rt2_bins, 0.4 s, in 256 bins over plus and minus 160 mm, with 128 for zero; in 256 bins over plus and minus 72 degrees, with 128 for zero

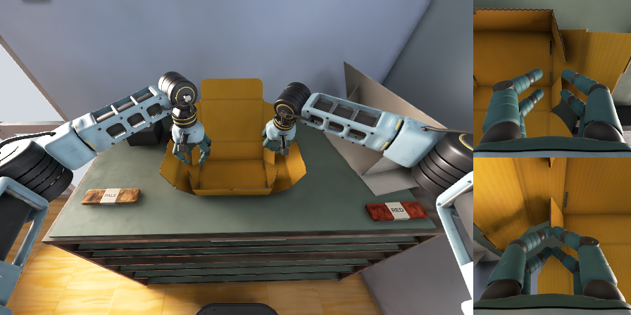R 602 -129 912, 34 0 -94, -2 100 0, 0, tips 19 -6 131, 19 7 131, -19 6 130, -19 -7 130. L 534 131 925, 0 0 -100, -2 100 0, 28, tips 18 22 132, 19 -22 131, -19 -22 131, -19 22 131. Base. Head 0 48. Camera 134 0 1364, 67 0 -74, 0 -100 0

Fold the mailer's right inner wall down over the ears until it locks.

0 117 128 122 128 128 128 255 128 131 126 128 124 126 128 124 127 128 132 127 128 128 128 128 128 128 191 128 128 128 128 128 128 128 128 128 128 128 128 128 128 128 128 128
